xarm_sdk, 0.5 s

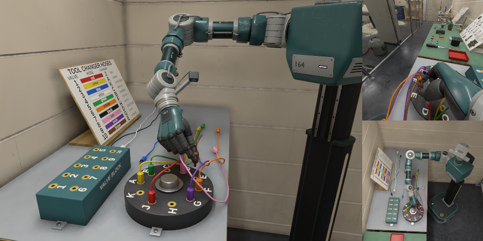R 497 -2 111, -41 37 -83, 68 73 -1, 2, tips 16 36 124, 15 61 126, 7 45 63, -10 42 56, -22 41 51. Base. Camera 808 504 404, -45 -83 -32, -88 47 1
arm.set_servo_cartesian([497.0, -2.3, 110.7, -179.4, -33.6, 136.9])
arm.set_gripper_position(22)
arm.move_thumb(15.9, 35.6, 124.1)
arm.move_index(15.3, 60.9, 126.0)
arm.move_middle(6.5, 45.2, 62.6)
arm.move_ring(-10.0, 42.2, 56.1)
arm.move_little(-21.8, 41.5, 51.1)
base.move(0.0, 0.0, 0.0)

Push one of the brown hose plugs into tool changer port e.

arm.set_servo_cartesian([496.2, 2.9, 85.4, -179.6, -35.5, 134.5])
arm.set_gripper_position(0)
arm.move_thumb(16.9, 48.6, 120.1)
arm.move_index(18.3, 44.9, 121.0)
arm.move_middle(6.5, 45.2, 62.5)
arm.move_ring(-10.0, 43.2, 56.1)
arm.move_little(-21.2, 40.8, 51.4)
base.move(-0.1, 0.0, 0.0)
